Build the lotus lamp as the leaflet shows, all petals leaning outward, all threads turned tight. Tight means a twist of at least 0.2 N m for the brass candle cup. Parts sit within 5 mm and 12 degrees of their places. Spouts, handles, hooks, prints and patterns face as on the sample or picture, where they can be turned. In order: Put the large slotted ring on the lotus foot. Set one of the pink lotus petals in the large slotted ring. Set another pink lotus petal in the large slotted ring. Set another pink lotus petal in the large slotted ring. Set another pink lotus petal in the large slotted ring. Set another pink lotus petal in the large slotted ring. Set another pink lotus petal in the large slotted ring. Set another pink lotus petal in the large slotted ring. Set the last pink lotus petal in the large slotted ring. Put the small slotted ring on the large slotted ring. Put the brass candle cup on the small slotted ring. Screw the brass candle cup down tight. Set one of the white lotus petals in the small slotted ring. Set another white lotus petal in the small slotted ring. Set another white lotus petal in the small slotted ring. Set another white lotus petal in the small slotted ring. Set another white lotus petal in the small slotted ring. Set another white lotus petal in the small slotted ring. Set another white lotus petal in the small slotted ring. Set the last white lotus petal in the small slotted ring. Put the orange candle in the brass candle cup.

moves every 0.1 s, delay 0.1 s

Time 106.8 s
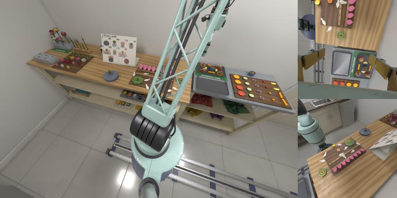C554 R614608451500600500532500595176e558464365

hold
R497495500
R492489500500500500460
R478490499500499500460
R461498497500498500460
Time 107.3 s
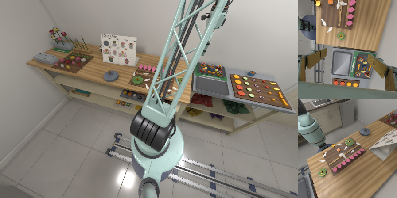C554 R608605451500600500531500595146e555462364

R447509496500495500460
R440515496500492500460
R437520496499489501460
R437522496499486501460
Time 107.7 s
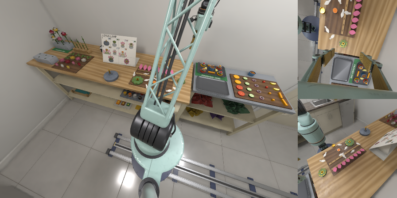C554 R583611449501600500519500598089e543458362

R438523496500485501460
R438524495500485502465
R438524495500485502500
R438525496500485502500
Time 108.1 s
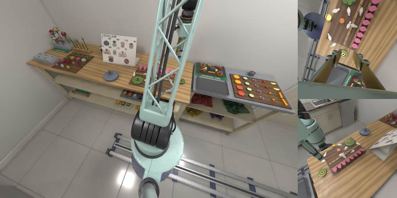C554 R560620448502600500499500600046e532457364

R438525496500485502500
R439526496500485502500
R439526496500485502500
R439527496499485502500
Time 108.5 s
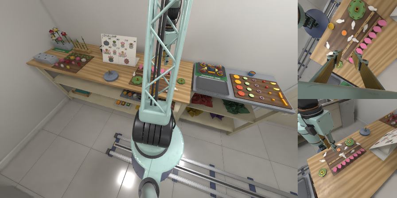C554 R534631447502600500478500597046e520458369

R439528496499485503500
R439528496500485503500
R440528496500485502500
R440529496500485502500
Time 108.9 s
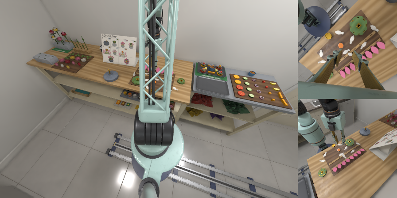C554 R509642445502600500457501590046e507462377

R440531496500486503500
R441532496500488503500
R447533498500492502500
R455534498500495502500
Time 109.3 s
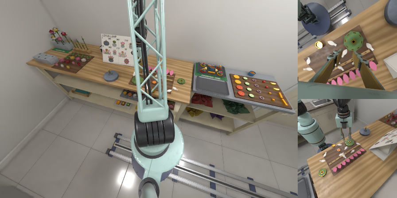C554 R485656444502600499443502582046e492469385

R469530498501497503500
R483524499
R494515500
hold
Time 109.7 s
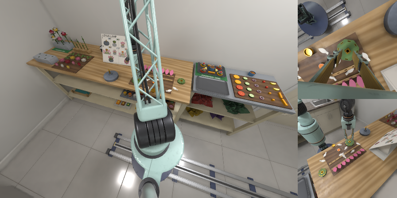C554 R476666443501600500440501580046e486475392

hold
hold
hold
hold
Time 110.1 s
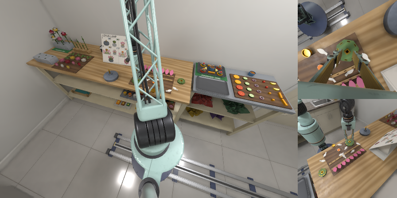C554 R476666443500600500441500580046e486475392

hold
R500506500
R500512500
R500516500
R501516500
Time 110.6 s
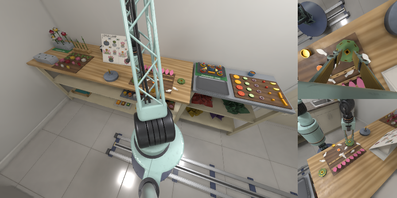C554 R476669443500600500441500580046e486478395

R501513500
R500511500
R500505500
R500502500500500500460
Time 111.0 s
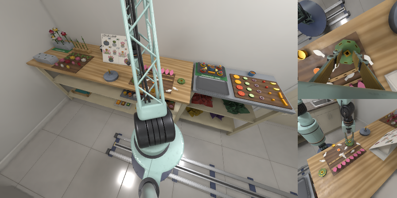C554 R476675443500600500441500580046e485481399

R500500500500500500460
R500500500500500500460
R500500500500500500464
hold
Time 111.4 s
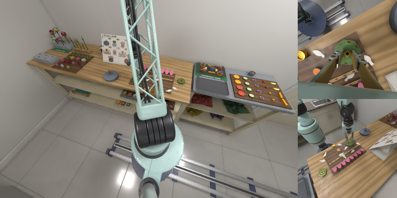C554 R476675443500600500440500580036e485481399

hold
R500498500
R500492500
R498483500
R491472502
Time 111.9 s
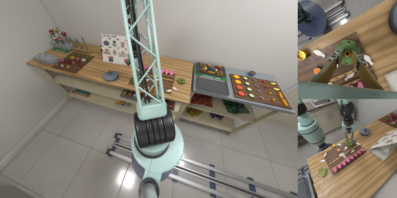C554 R476672443500600500441500580036e485479396

R481466505500501500500
R465465508500503499500
R451468512500504500500
R442472514499504500500
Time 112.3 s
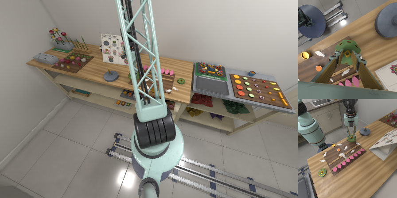C554 R462657447501600500444500583036e479472387

R440475514500505501500
R438478514500505502500
R438480514501505502500
R438482515501505502500
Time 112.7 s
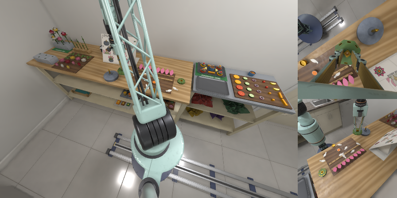C554 R437647453502600500450501586036e466473383

R437484515500505502500
R437486515500505502500
R440493515501504502500
R453505512501503503500
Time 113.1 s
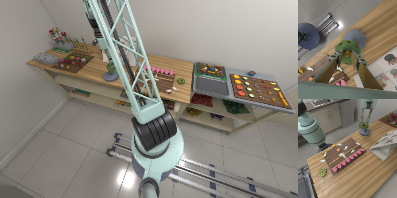C554 R411642459502600499456502590036e453478383

R468516508
R485521504
R495517501501500502500
R501510500
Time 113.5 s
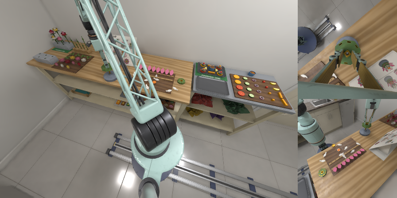C554 R402649461501600499457501590036e447484387

hold
hold
hold
hold
hold
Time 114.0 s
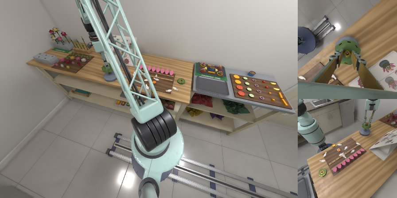C554 R403649461500600500457500590036e447484387

hold
R500491500
R500480500
R500463500
R500454500500500500540
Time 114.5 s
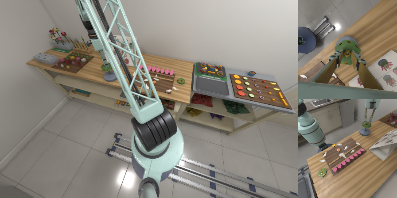C554 R403642461500600500457500590036e450480384

R500449500500500500540
R500452500499500500540
R500464500499500499540
R500477501499500499540
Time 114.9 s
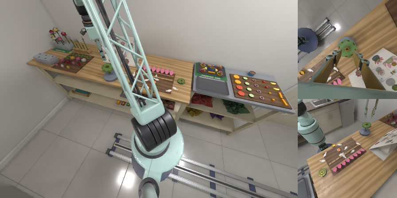C554 R403622461500600501457499590066e454473376

R500490500499500499540
R500498500499500500530
R500502500500500500500
R500501500
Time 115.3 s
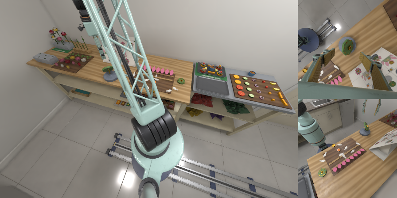C554 R403619461500600500457500590110e455472376

hold
hold
hold
hold
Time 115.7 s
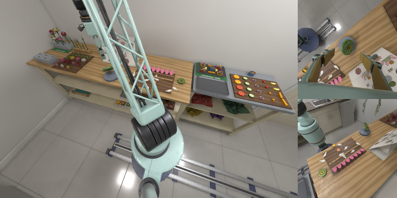C554 R403619461500600500457500590110e454472376

hold
hold
hold
hold
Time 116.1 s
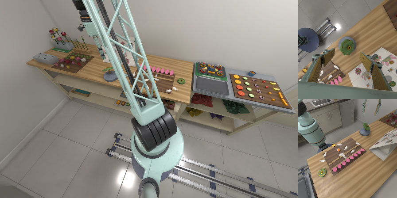C554 R403619461500600500457500590110e454472376

hold
hold
hold
hold
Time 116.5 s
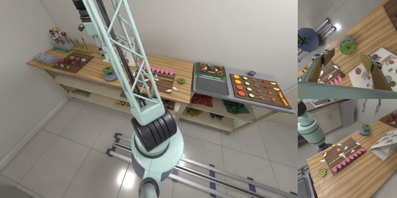C554 R403619461500600500457500590110e454472376

R500505501499496500460
R499511501498491500460
R499521503496484500460
R499527504494478500460
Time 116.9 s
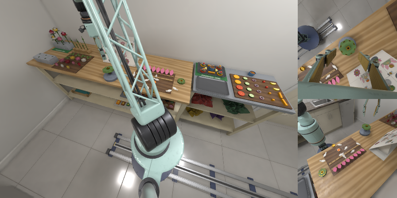C554 R402625462501600496442503582076e453475379

R499535505493472499463
R498539505493469499500
R498536504494471500500
R499529504495476500500
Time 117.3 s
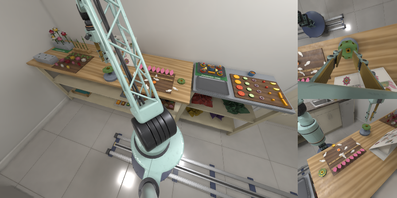C554 R402640464505599487414511550046e447488390

R499520503496483500500
R499514501498489500500
R500506501499495501500
R501501500500498501500
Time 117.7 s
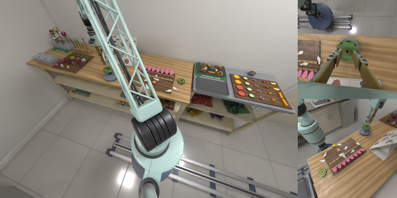C554 R401645465507598484408512537046e444494395

hold
R500500499
hold
hold
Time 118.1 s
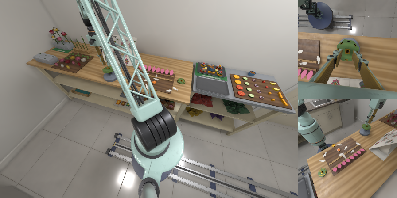C554 R402645464507599484408512536046e445493395

hold
R500506499
R500513498
R500517498
R500516498
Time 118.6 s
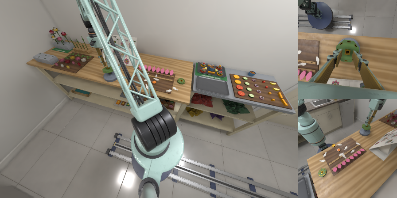C554 R402650464507598484408512536046e444495396

R501512498
R501509499
R501505499
R500502499500501500460
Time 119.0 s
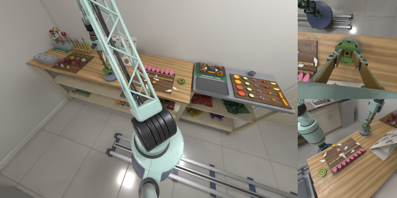C554 R402654463507599484408512536046e443497397

R500500500500501500460
R500500500500500500460
R500500500500500500463
hold
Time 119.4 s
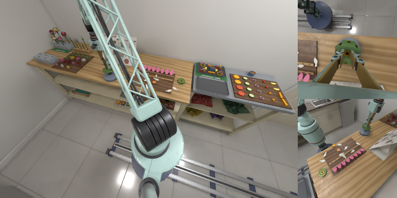C554 R402654463507598484408512537026e443497397

hold
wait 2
R500500500501500500500
R500499499504502501500
R501497497507505503500
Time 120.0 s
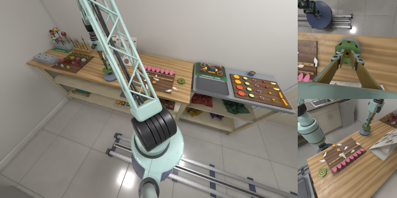C554 R402654463505599488409510539026e443495396

R501495496510507504500
R502493495510510503500
R501493496507521502500
R501494499503531501500
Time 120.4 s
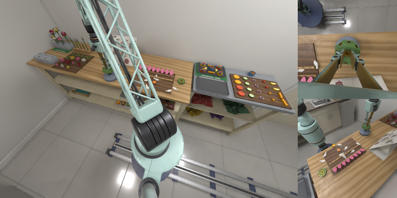C554 R403652461500600500417500556025e447485388

R500494500500535500500
R499495500499533499500
R500495500499525499500
R500498500500516500500
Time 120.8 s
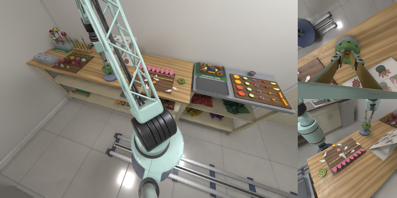C554 R403650461500600500450501587025e447485387

R500499500500508500500
hold
hold
R500499500500500500500
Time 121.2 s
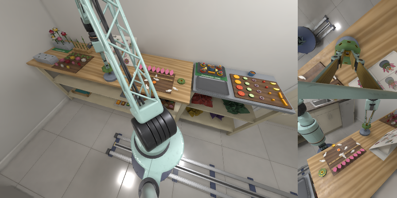C554 R403650461500600500457501590025e447485387

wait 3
R500501500
R500503500500501500500
R500504500
R500504500
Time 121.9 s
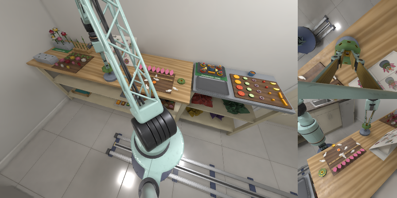C554 R403650461500600500458500591025e447485388

R500505500
R500505500
R500505500
R501504500
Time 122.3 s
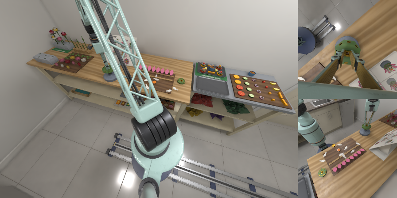C554 R403652461500600500458501591025e446486389

R500505500
R500505500
R500505500
R500504500
